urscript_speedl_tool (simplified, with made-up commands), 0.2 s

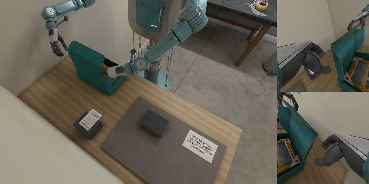R -473 682 722, 25 94 -21, -7 -20 -98, 50, tips 15 14 124, 21 79 125, 4 79 125. L -169 675 520, -47 84 27, 83 33 45, 50, tips 15 -15 124, 21 -79 125, 4 -80 125. Base. Camera 922, -1 85 52, 100 1 0

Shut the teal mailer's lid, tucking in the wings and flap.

right: speedl(in_tool([0.027, 0.022, 0.008, -0.04, 0.00, -0.46]), a=5)
right: rq_move(123)
right: set_thumb([0.000, 0.000, 0.000])
right: set_index([0.000, 0.000, 0.000])
right: set_middle([0.000, 0.000, 0.000])
left: speedl(in_tool([0.014, -0.017, 0.011, 0.02, -0.03, 0.35]), a=5)
left: rq_move(123)
left: set_thumb([0.000, 0.000, 0.000])
left: set_index([0.000, 0.000, 0.000])
left: set_middle([0.000, 0.000, 0.000])
set_base([0.000, 0.000, 0.00])
